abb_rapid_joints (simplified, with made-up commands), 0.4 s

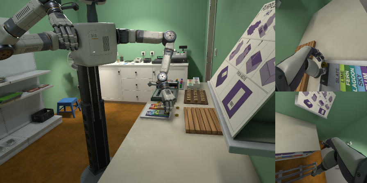R joints 73 72 -37 124 -101 99 -136, 457 -326 524, 0 0 -100, 100 0 0, 96, tips 15 -12 123, 21 106 124, 4 106 125, -13 107 122, -28 104 102. L joints 85 53 -144 105 -11 -26 110, 461 265 65, 1 -1 -100, -92 40 -1, 29, tips 15 -25 124, 24 -69 125, 6 -69 125, -9 -40 66, -22 -40 59. Torso joints 915. Base. Camera 1233 -605 559, -74 60 -29, 64 77 -5
T_ROB_R: MoveAbsJ [73.3,72.3,-36.6,123.9,-101.3,98.7,-136.4], v10, fine, tool0;
T_ROB_R: g_MoveTo 96.0;
T_ROB_R: Set_thumb [15.0,-12.0,123.1];
T_ROB_R: Set_index [21.1,105.6,124.2];
T_ROB_R: Set_middle [4.0,106.3,125.3];
T_ROB_R: Set_ring [-12.5,106.7,121.6];
T_ROB_R: Set_little [-28.1,104.4,102.2];
T_ROB_L: MoveAbsJ [85.0,52.5,-143.6,105.3,-10.6,-26.2,109.9], v10, fine, tool0;
T_ROB_L: g_MoveTo 29.2;
T_ROB_L: Set_thumb [15.2,-24.8,124.0];
T_ROB_L: Set_index [24.0,-69.4,125.0];
T_ROB_L: Set_middle [5.8,-68.8,125.1];
T_ROB_L: Set_ring [-9.4,-40.4,65.6];
T_ROB_L: Set_little [-21.6,-39.6,59.4];
Set_torso [914.5];
Set_base [0.0,0.0,0.0];

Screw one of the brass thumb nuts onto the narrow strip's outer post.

T_ROB_R: MoveAbsJ [73.1,72.3,-36.7,123.7,-101.5,98.4,-136.6], v10, fine, tool0;
T_ROB_L: MoveAbsJ [65.6,48.7,-117.2,108.8,17.3,-72.4,125.4], v300, fine, tool0;
T_ROB_L: g_MoveTo 29.3;
T_ROB_L: Set_thumb [15.3,-24.7,124.0];
T_ROB_L: Set_middle [5.8,-68.9,125.1];
T_ROB_L: Set_ring [-9.4,-40.3,65.2];
T_ROB_L: Set_little [-21.5,-39.6,59.4];
Set_base [0.1,-0.1,0.0];
